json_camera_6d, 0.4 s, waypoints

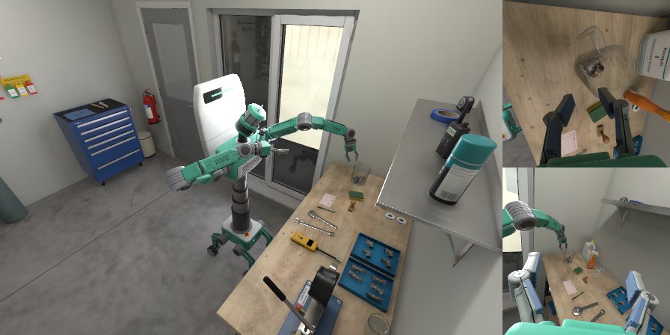R 163 -114 1207, 94 -14 32, 35 50 -80, 116. L 754 -59 1708, 32 86 39, 83 -6 -55, 40. Base. Camera 2036, 0 -81 -58
{"right": {"position": [0.163, -0.114, 1.207], "rotation": [0.044, -0.857, -0.514, 0.347, 0.496, -0.796], "gripper": 0.116}, "left": {"position": [0.754, -0.059, 1.708], "rotation": [0.449, -0.504, 0.738, 0.834, -0.060, -0.549], "gripper": 0.040}, "base": [0.000, 0.000, 0.000]}

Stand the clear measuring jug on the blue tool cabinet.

{"right": {"position": [0.163, -0.114, 1.207], "rotation": [0.043, -0.857, -0.514, 0.347, 0.495, -0.797], "gripper": 0.116}, "left": {"position": [0.766, -0.060, 1.705], "rotation": [0.437, -0.521, 0.733, 0.830, -0.081, -0.552], "gripper": 0.040}, "base": [0.000, 0.000, 0.000]}
